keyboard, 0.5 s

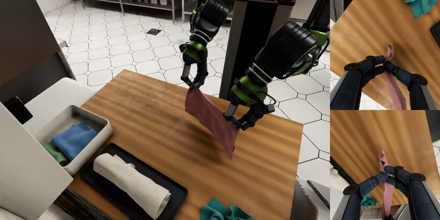R 69 449 542, -4 97 -22, 81 16 56, 0, tips 0 -5 141, 12 6 144, -12 7 144. L 182 448 357, -2 99 -10, -98 -3 -18, 0, tips 0 6 142, 12 -8 145, -12 -7 144. Base. Camera 600, -5 72 69, 100 7 0

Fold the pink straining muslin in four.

R> d9 r9 w30 k6 e15 l6 L> a65 r9 w5 k1 e14 l2
